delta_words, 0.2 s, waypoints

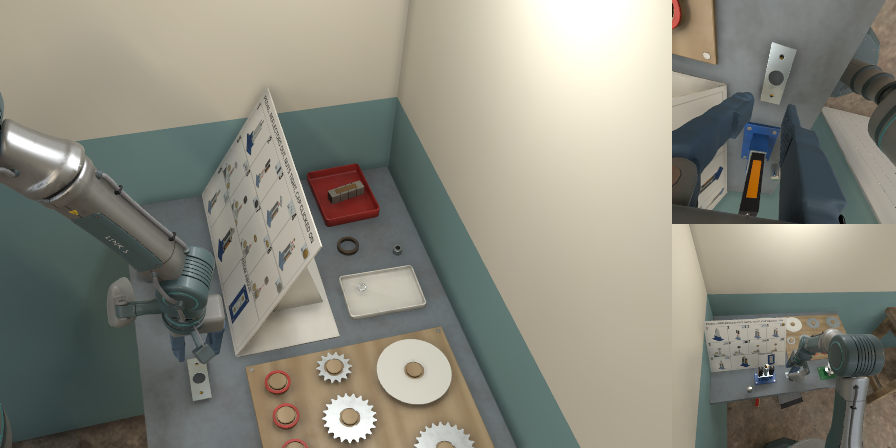R -215 1078 701, -14 98 15, -96 -10 -26, 38. Base. Camera 1145, 3 73 68, 100 -4 0

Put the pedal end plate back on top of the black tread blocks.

R right 3 down 29 near 11 tipnear 9 ccw 1 tipright 2 B500500500
